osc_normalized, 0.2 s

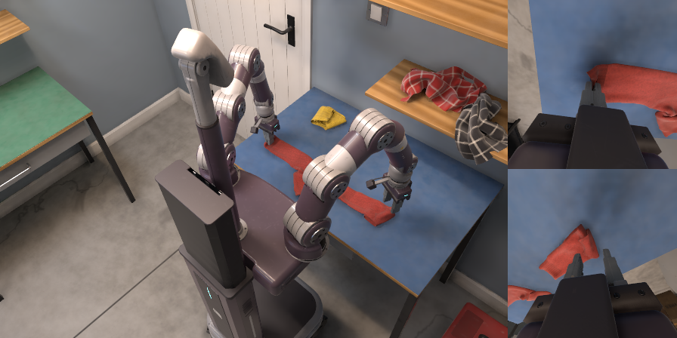R 412 -262 862, 0 1 -100, -43 -90 0, 40. L 410 313 786, 0 -5 -100, 3 -100 5, 4. Base. Camera -427 -601 2066, 41 51 -76, 71 -70 -9

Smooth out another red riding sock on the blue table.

[0.000, 0.000, 0.000, 0.000, 0.000, 0.000, 0.15, 0.004, 0.023, 0.001, 0.000, 0.000, 0.000, 0.96, 0.000, 0.000, 0.000]
